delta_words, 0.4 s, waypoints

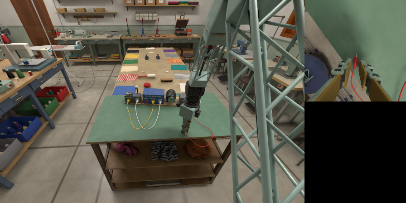R 226 695 600, 0 100 0, 63 0 78, 24. Base. Camera 733, 0 59 81, 100 0 0

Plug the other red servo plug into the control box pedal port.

R down 14 tipaway 0 B500500500
